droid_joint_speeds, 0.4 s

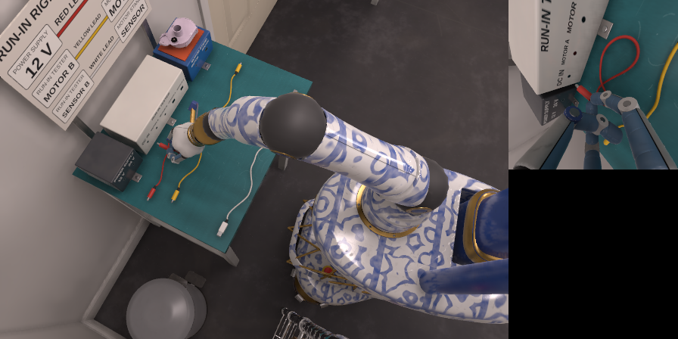R joints -14 45 -23 111 -57 -24 -102, 644 -10 56, 61 10 -78, -77 27 -57, 12, tips 0 28 101, 7 0 144, -7 1 144. Torso joints 539. Base. Camera 291 287 1021, 11 -30 -95, -96 -29 -2

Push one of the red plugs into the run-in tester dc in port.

[0.02, 0.04, 0.01, -0.02, -0.01, -0.07, -0.03, 0.93, 0.000, -0.001, -0.003, 0.000, 0.000, 0.000, 0.004, -0.007, -0.006, 0.000, 0.000, 0.000, 0.000]
